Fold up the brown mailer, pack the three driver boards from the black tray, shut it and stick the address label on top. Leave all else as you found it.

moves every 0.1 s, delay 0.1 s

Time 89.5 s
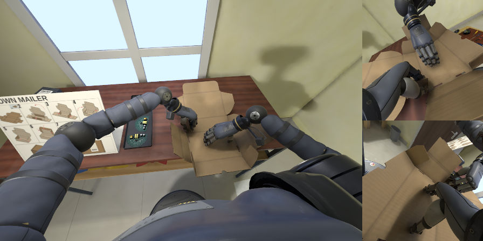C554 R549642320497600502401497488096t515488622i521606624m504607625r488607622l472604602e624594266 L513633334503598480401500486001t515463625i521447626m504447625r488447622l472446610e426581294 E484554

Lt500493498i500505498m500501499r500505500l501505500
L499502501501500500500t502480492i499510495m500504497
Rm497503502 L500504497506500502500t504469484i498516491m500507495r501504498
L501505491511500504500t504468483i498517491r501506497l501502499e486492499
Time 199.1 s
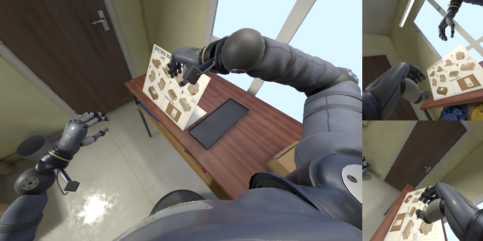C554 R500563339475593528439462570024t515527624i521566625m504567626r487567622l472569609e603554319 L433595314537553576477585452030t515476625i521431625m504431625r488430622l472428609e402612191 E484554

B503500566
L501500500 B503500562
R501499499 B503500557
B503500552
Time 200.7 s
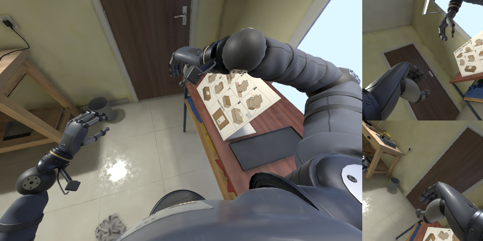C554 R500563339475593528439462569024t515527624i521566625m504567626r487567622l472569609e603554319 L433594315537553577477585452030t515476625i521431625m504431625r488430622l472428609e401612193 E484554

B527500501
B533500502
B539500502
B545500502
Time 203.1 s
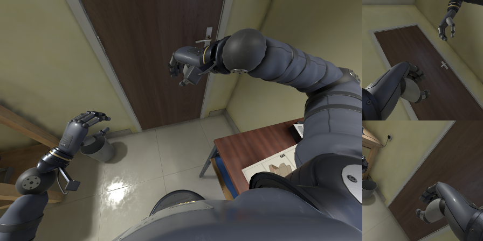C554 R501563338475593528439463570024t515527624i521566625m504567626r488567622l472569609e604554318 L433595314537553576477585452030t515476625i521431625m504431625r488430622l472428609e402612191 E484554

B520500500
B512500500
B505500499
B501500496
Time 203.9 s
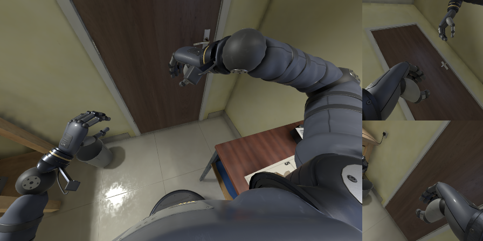C554 R501563339475593528439462570024t515527624i521566625m504567626r487567622l472569609e604554318 L433595314537553576477585452030t515476625i521431625m504431625r488430622l472428609e402612192 E484554

L501500500 B502500461
B503500455
R501500500 B503500449
B503500444
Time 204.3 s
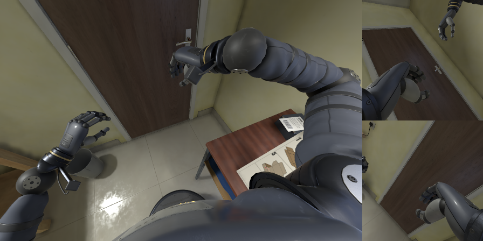C554 R501563338475593528439462570024t515527624i521566625m504567626r487567622l472569609e604554318 L434595315537553576477585452030t515476625i521431625m504431625r488430622l472428609e402612192 E484554

L501500501 B503500439
B503500434
B503500429
R501500500 B504500426
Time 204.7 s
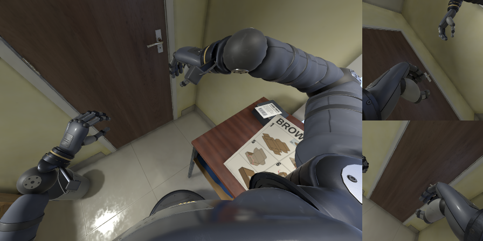C554 R501563338475593528439462570024t515527624i521566625m504567626r487567622l472569609e604554318 L434595315537553576477585452030t515476625i521431625m504431625r488430622l472428609e402612192 E484554

B504500423
B504500420
B504500418
B505500417
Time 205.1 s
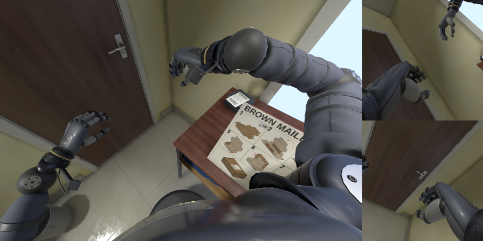C554 R501563339475593528439462570024t515527624i521566625m504567626r487567622l472569609e604554318 L434595315537553576477585452030t515476625i521431625m504431625r488430622l472428609e402612192 E484554

B505500417
B504500417
B504500418
B504500419
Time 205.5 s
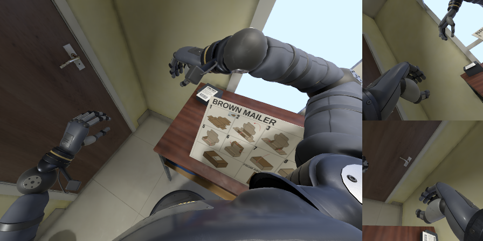C554 R501563338475593528439462570024t515527624i521566625m504567626r487567622l472569609e604554318 L434595315537553576477585452030t515476625i521431625m504431625r488430622l472428609e402612192 E484554

B504500421
B504500424
B504500428
B504500431
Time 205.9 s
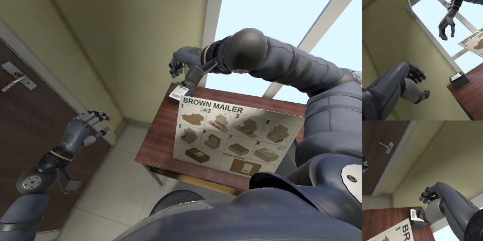C554 R501563338475593528439462570024t515527624i521566625m504567626r487567622l472569609e604554318 L434595315537553576477585452030t515476625i521431625m504431625r488430622l472428609e402612192 E484554

B504500436
B503500441
B503500447
R499500499 B503500452
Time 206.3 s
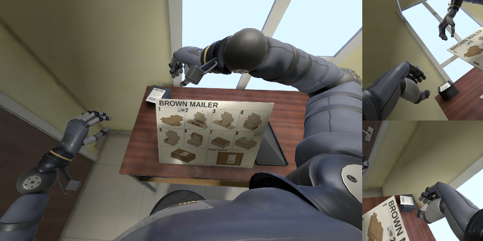C554 R501563339475593528439462570024t515527624i521566625m504567626r487567622l472569609e604554318 L434595315537553576477585452030t515476625i521431625m504431625r488430622l472428609e401612192 E484554

B502500459
L499500499 B502500466
B502500473
B501500479
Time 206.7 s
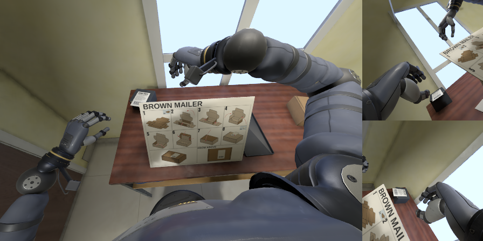C554 R501563338475593528439462570024t515527624i521566625m504567626r487567622l472569609e604554318 L433595315537553576477585452030t515476625i521431625m504431625r488430622l472428609e402612192 E484554

R499500500 B500500487
B500500494
hold
L499500500
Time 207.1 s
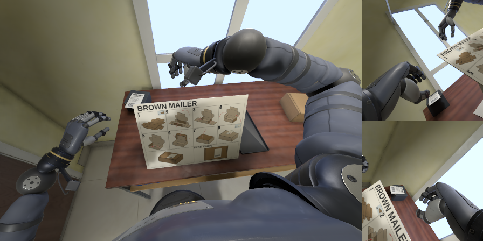C554 R501563338475593528439462570024t515527624i521566625m504567626r487567622l472569609e604554318 L433595315537553576477585452030t515476625i521431625m504431625r488430622l472428609e402612192 E484554

hold
hold
L494509519500506500500
L488519538500511500500
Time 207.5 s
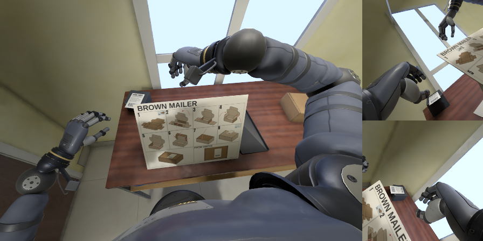C554 R501563339475593528439462569024t515527624i521566625m504567626r487567622l472569609e604554319 L432597318539553575475585453030t515476625i521431625m504431625r488430622l472428609e401614196 E484554

L486521546500513500500e503517558
L486521545500513500500e502511559
L487520544500513500500e500504560
L487520543500513500500e500497562
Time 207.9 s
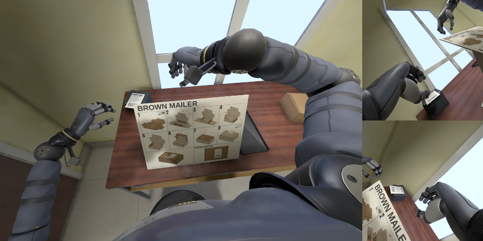C554 R501563338475593528439462570024t515527624i521566625m504567626r487567622l472569609e604554318 L427606337554553566467585459030t515476625i521431625m504431625r488430622l472428609e403619222 E484554

L487521544500513500500e500490564
L488520541499512501500e500485561
L492512525499507501500
L497504508
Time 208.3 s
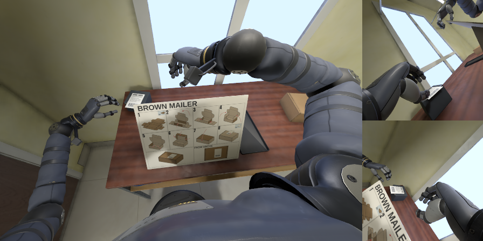C554 R501563338475593528439462570024t515527624i521566625m504567626r487567622l472569609e604554318 L423613352564553556460585465030t515476625i521431625m504431625r488430622l472428609e403615242 E484554

L499501499
hold
L499501500500500500500
hold
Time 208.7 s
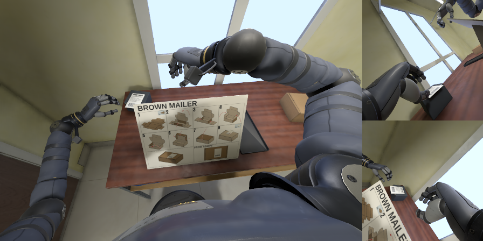C554 R501563338475593528439462569024t515527624i521566625m504567626r487567622l472569609e604554318 L423614353564553556460585466030t515476625i521431625m504431625r488430622l472428609e403614246 E484554

L502512503
L504532507
L507536514t500496499r500502500l500502500
L509522523t501492499i500502500m500501500
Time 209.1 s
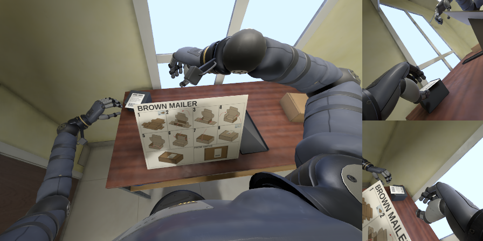C554 R501563338475593528439462570024t515527624i521566625m504567626r487567622l472569609e604554318 L424624356564553556460585466029t515475624i521431625m504431625r488431622l472428609e407615251 E484554

L511508525t500495500i500504500m500505500r500506500l500505500
L512501520t500497500l500505500
L509500512t500498500i500504500m500505500r500506500l500505500
L504500505t500497500i500504500m500505500r500506500l500506500
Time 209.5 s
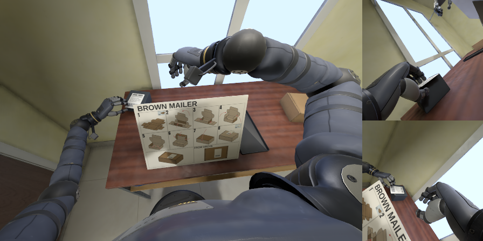C554 R501563338475593528439462570024t515527624i521566625m504567626r487567622l472569609e604554318 L429626365564553555460585466019t515469624i521435625m504436625r488437622l472434609e410612259 E484554

Li500504500m500505500r500506500l500506500
Lt500497500i500504500m500505500r500506500l500506500
Lt500497500i500504500m500505500r500506500l501506500
Lt500497500i500504500m500505500r500506500l501506500
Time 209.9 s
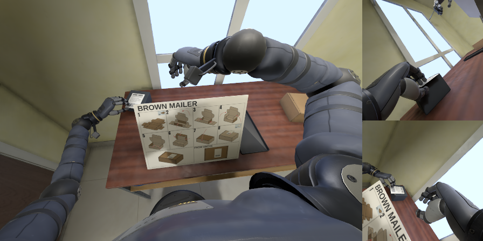C554 R501563338475593528439462570024t515527624i521566625m504567626r487567622l472569609e604554318 L429626365564553556460585466009t515465624i521440625m504442625r488445622l472442609e410612259 E484554

Lt500497500i500505500m500501500l500505500
L499500500t500496500i500505500m500499499r500501499
Li500505500r500500499
Lt500496500i500500499
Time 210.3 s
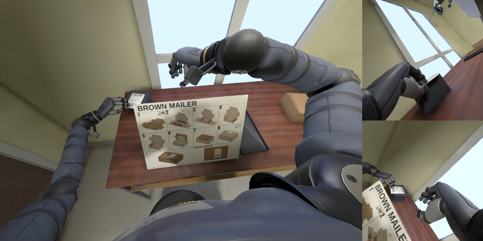C554 R501563338475593528439462570024t515527624i521566625m504567626r487567622l472569609e604554318 L429626365564553556460585466004t516462624i521444626m504442625r488446622l472447609e410612259 E484554

L500497500t500499499i500503499m500501500r500501499
L500491500t500495498i499505498m500502500
L500487500t500491497i499507498m500503500
L500485499t500491497m500503499
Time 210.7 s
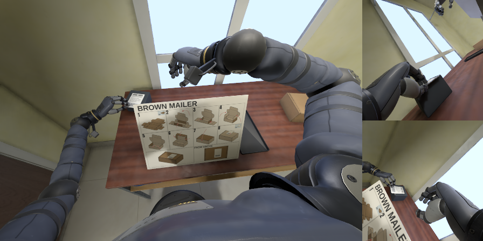C554 R501563338475593528439462570024t515527624i521566625m504567626r487567622l472569609e604554318 L429623365564553556460585465000t515459623i521447625m504443625r488447621l472447609e409612259 E484554

L499482497t501492497i500505498l500501500
L499479496i500506498m500503498
L500475496i500506498
L500472495t501494498e494500495
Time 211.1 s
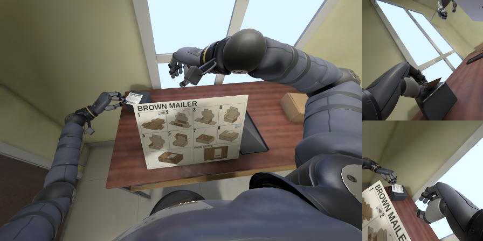C554 R501563338475593528439462570024t515527624i521566625m504567626r487567622l472569609e604554318 L429614364564553556460585465000t515458623i521447625m504444624r488447621l472448609e406611256 E484554

L500470492
L500472488500499500500m501502500
L501477480500496500500
L503484468500493499500
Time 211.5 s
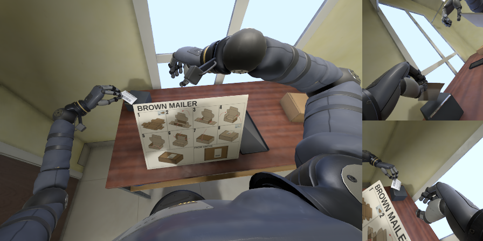C554 R501563338475593528439462570024t515527624i521566625m504567626r487567622l472569609e604554318 L429602358562554557460584464000t515458623i521447625m504444625r488447621l472448609e402612249 E484554

L504490460500490499500
L505493457501490500500e497512446
L506494458501490500500e499508447
L506495459500490499500e499503448
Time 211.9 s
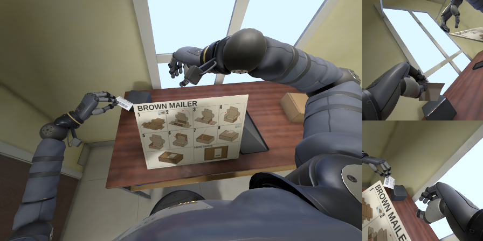C554 R501563338475593528439462569024t515527624i521566625m504567626r487567622l472569609e604554318 L431598341553553566467585459000t515458623i521447625m505444625r488447621l472448609e400617226 E484554

L506495459500491499500e499499448
L505495458500491500500e500495448
L505495458500490500500e502491447
L506495459500490500500e504488448
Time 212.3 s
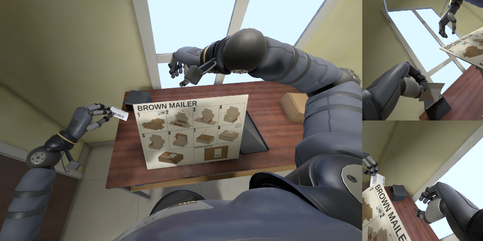C554 R501563338475593528439462570024t515527624i521566625m504567626r487567622l472569609e604554318 L432596325544553573473585454000t515458623i521447625m505444625r488447621l472448609e399615208 E484554

L505495469500493500500
L503497486
hold
Lt502493498m500503498
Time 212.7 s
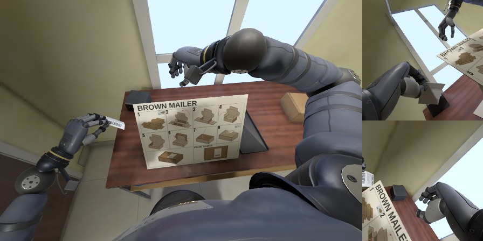C554 R501563338475593528439462570024t515527624i521566625m504567626r487567622l472569609e604554318 L434594315537553576477585452000t515458623i521447625m505444625r488447621l472448609e400611192 E484554

hold
hold
L498479504502502499500
L495458509504504498500
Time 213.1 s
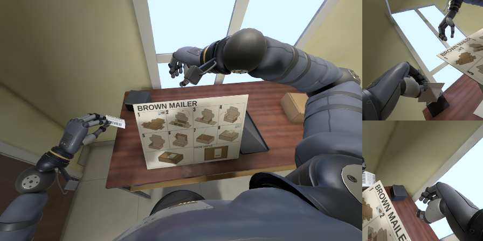C554 R501563338475593528439462569024t515527624i521566625m504567626r488567622l472569609e604554318 L433591316539552576477585454000t516458623i521447625m504445624r488447621l472448609e398611194 E484554

L494450511504504498500
L494449511504504498500e473484527
L495449510504505498500e478485530
L495449510504505497500e480485530
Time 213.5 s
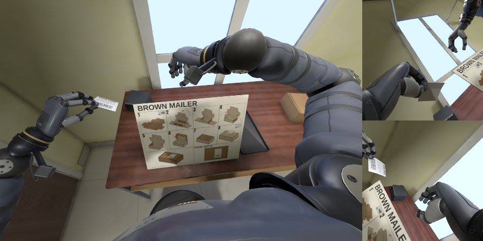C554 R501563338475593528439462570024t515527624i521566625m504567626r488567622l472569609e604554318 L431569320546546576476589460000t516458623i521447625m504445624r488447621l472448609e387603206 E484554

L495449510504504497500e481483531
L495454510504504498500
L497471506
hold
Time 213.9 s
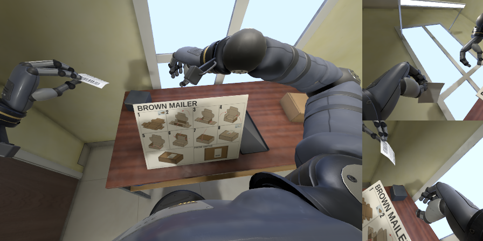C554 R501563338475593528439462570024t515527624i521566625m504567626r487567622l472569609e604554318 L429550324551541575477591466000t516458623i521447625m504445624r488447621l472448609e380596217 E484554

hold
L500500499501500499500
hold
hold
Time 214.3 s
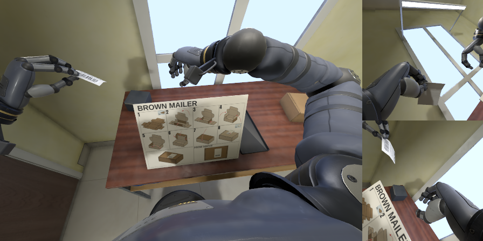C554 R501563338475593528439462570024t515527624i521566625m504567626r487567622l472569609e604554318 L429550324551540576477591467000t516458623i521447625m504445624r488447621l472448609e380597218 E484554

hold
L500500500
B500500501
B500500506
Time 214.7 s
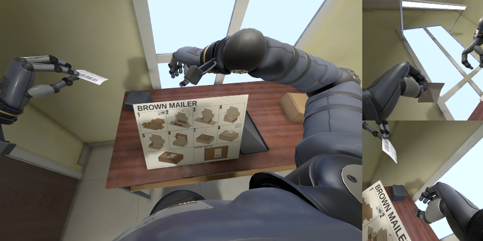C554 R501563338475593528439462570024t515527624i521566625m504567626r487567622l472569609e604554318 L429550324551540576477591467000t516458623i521447625m504445624r488447621l472448609e380597218 E484554

B499500514
B499500523
L499500499 B499500530
B499500537
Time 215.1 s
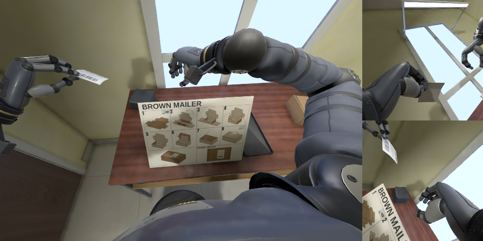C554 R501563338475593528439462570024t515527624i521566625m504567626r487567622l472569609e604554318 L429550324551540576477591467000t516458623i521447625m504445624r488447621l472448609e380597218 E484554

R499500500 L499500499 B498500543
R499500500 B498500549
B498500555
B498500561
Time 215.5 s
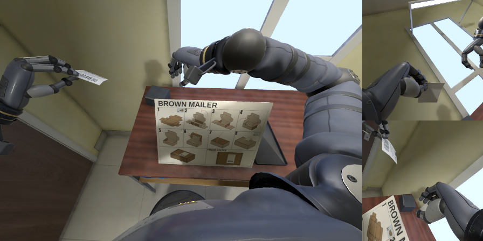C554 R500563338475593528439462570024t515527624i521566625m504567626r487567622l472569609e604554318 L429550324551540576477591467000t516458623i521447625m504445624r488447621l472448609e380597217 E484554

L499500500 B498500566
B497500570
R499500499 B497500574
L500500499500499500500 B497500577
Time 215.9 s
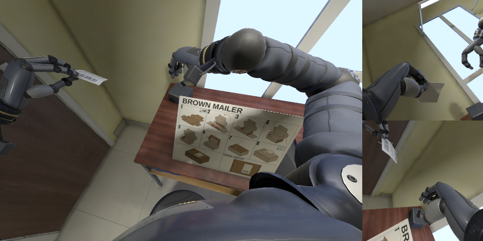C554 R500563338475593528439462570024t515527624i521566625m504567626r487567622l472569609e604554318 L429550324551540576477591466000t516458623i521447625m504445624r488447621l472448609e380597217 E484554

L500500499 B497500579
B497500581
B497500583
B497500584
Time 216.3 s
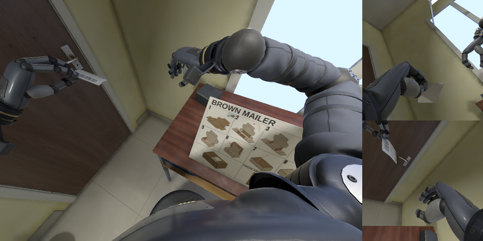C554 R500563338475593528439462570024t515527624i521566625m504567626r487567622l472569609e603554318 L429550324551541576478591466000t516458623i521447625m504445624r488447621l472448609e380597217 E484554

B497500583
B497500582
B497500581
B497500579
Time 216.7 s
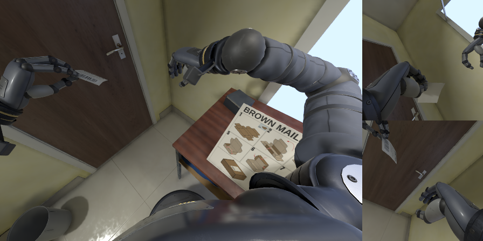C554 R500563338475593528439462570024t515527624i521566625m504567626r487567622l472569609e603554318 L429550324551540576478591466000t516458623i521447625m504445624r488447621l472448609e380597217 E484554

B497500575
B497500571
B497500567
B497500563
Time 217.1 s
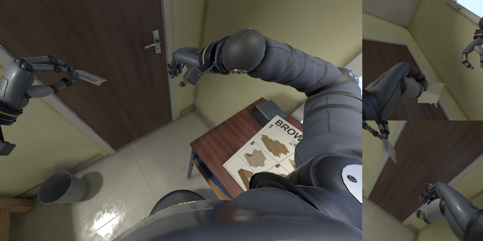C554 R500563338475593528439462570024t515527624i521566625m504567626r487567622l472569609e604554318 L429550324551540576478591466000t516458623i521447625m504445624r488447621l472448609e380597217 E484554

Lt502494498i499507497 B498500558
B498500552
R501500501 B498500545
B498500538
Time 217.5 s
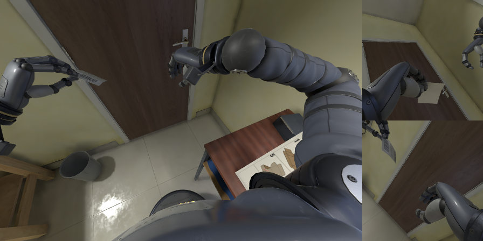C554 R500563338475593528439463570024t515527624i521566625m504567626r487567622l472569609e604554318 L429550324551540576478591466000t516458623i521447625m504445624r488447621l472448609e380597217 E484554

B499500532
L501500501 B499500525
R501500500 L501500501 B499500517
L502500501500501500500 B500500509
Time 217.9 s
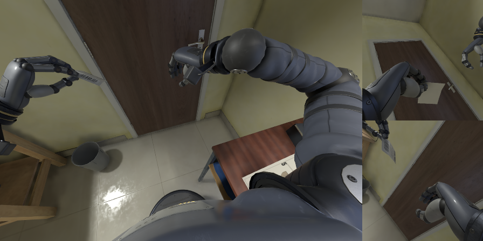C554 R500563338475593528439462570024t515527624i521566625m504567626r488567622l472569609e604554318 L429550324551540576478591466000t516458623i521447625m504445624r488447621l472448609e380597217 E484554

B499500503
B495500500
B488500499
R501499498 B480500500
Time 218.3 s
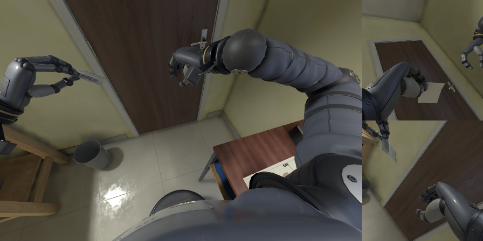C554 R501563338475593528439463570024t515527624i521566625m504567626r487567622l472569609e604554318 L430550324551541576477591466000t516458623i521447625m504445624r488447621l472448609e380597217 E484554

L500498496 B473500500
B467500501
B461500501
B455500501
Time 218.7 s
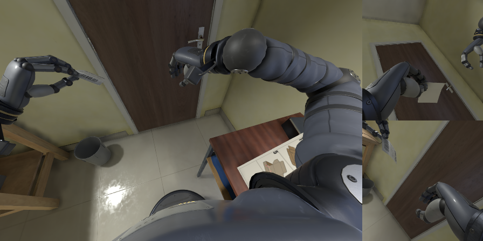C554 R501563338475593528439463570024t515527624i521566625m504567626r487567622l472569609e604554318 L429550324551540576477591466000t516458623i521447625m504445624r488447621l472448609e380597217 E484554

B449500501
L501499498 B444500500
B440500500
B437500500
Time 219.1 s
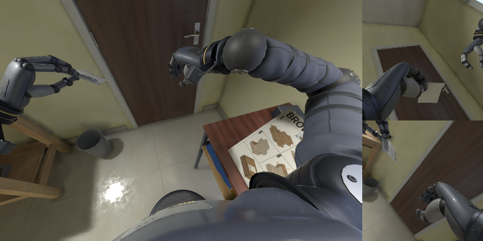C554 R501563338475593528439462570024t515527624i521566625m504567626r487567622l472569609e604554318 L429550324551540576477591466000t516458623i521447625m504445624r488447621l472448609e380597218 E484554

Lm499502500 B434500500
B431500500
B429500500
B428500500
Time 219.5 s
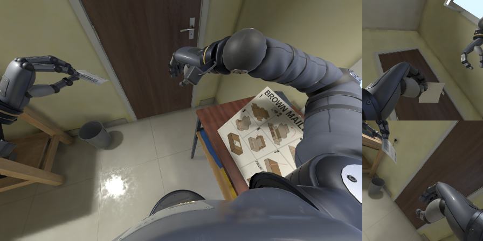C554 R501563338475593528439462570024t515527624i521566625m504567626r487567622l472569609e604554318 L429550324551540576477591466000t516458623i521447625m503445625r488447621l472448609e380597217 E484554

B429500499
B430500499
B431500500
B432500500
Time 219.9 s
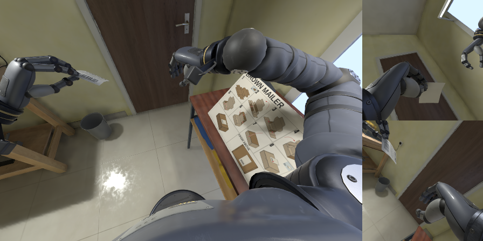C554 R501563338475593528439462570024t515527624i521566625m504567626r487567622l472569609e604554318 L429550324551540576477591466000t516458623i521447625m503445625r488447621l472448609e380597218 E484554

B435500500
B439500500
B443500500
B448500500
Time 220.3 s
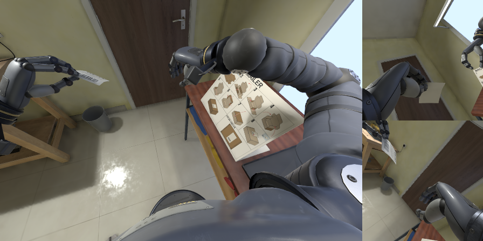C554 R501563339475593528439462569024t515527624i521566625m504567626r487567622l472569609e604554319 L429550324551540576477592467000t516458623i521447625m503445625r488447621l472448609e380597218 E484554

B454500500
B459500500
B465500500
B472500500
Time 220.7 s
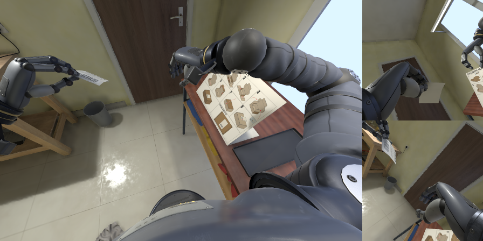C554 R501563339475593528439462569024t515527624i521566625m504567626r487567622l472569609e604554319 L429550324551540576477592467000t516458623i521447625m503445625r488447621l472448609e380597218 E484554

Lt501494498i500506498m501502498l500501500 B479500500
B485500500
B492500499
B498500498
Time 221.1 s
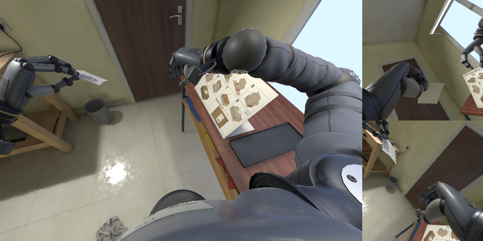C554 R501563339475593528439462569024t515527624i521566625m504567626r487567622l472569609e604554319 L429550324551540576477592467000t516458623i521447625m504445624r488447621l472449609e380597218 E484554

B501500494
B501500488
B500500481
B499500476
